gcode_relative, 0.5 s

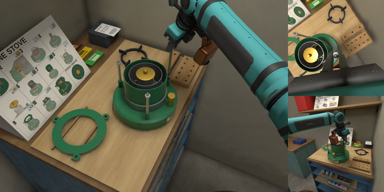R 412 -489 260, 28 -20 -94, -58 -82 0, 17. Camera 366 248 827, 13 -64 -75, -98 -20 0

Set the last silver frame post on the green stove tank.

G91 G1 X0.1 Y2.8 Z-9.9 A0.0 B0.0 C0.0 S9.7
